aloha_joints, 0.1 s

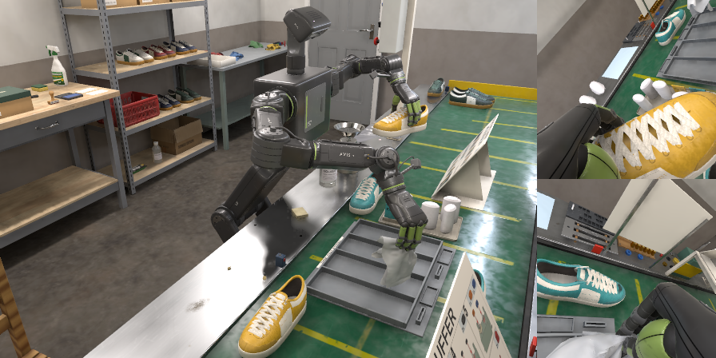R joints 92 62 -100 101 53 -70 79, 543 -356 200, 1 1 -100, 87 -49 0, 0, tips 5 41 124, 18 48 125, 2 55 129, -13 47 122, -28 49 109. L joints 95 98 -78 138 95 -65 12, 328 300 311, 1 0 -100, -87 50 -1, 74, tips 15 0 124, 21 -89 125, 4 -88 126, -12 -89 122, -27 -88 109. Torso joints 430. Base. Camera 731 -1353 837, -47 77 -43, 86 52 -1
[1.657, 1.706, -1.356, 2.401, 1.651, -1.142, 0.207, 0.77, 0.015, 0.000, 0.124, 0.021, -0.089, 0.125, 0.004, -0.088, 0.126, -0.012, -0.089, 0.122, -0.027, -0.088, 0.109, 1.599, 1.075, -1.751, 1.759, 0.920, -1.213, 1.371, 0.00, 0.005, 0.041, 0.124, 0.018, 0.048, 0.125, 0.002, 0.055, 0.129, -0.013, 0.047, 0.122, -0.028, 0.049, 0.109, 0.430, 0.000, 0.000, 0.000]

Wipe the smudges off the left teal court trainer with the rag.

[1.657, 1.703, -1.355, 2.399, 1.652, -1.143, 0.207, 0.61, 0.015, -0.047, 0.117, 0.020, -0.064, 0.123, 0.005, -0.076, 0.124, -0.012, -0.083, 0.122, -0.028, -0.088, 0.109, 1.598, 1.073, -1.752, 1.757, 0.920, -1.213, 1.370, 0.00, 0.017, 0.063, 0.116, 0.019, 0.036, 0.119, 0.004, 0.043, 0.123, -0.012, 0.048, 0.122, -0.027, 0.049, 0.109, 0.430, 0.000, 0.000, 0.000]
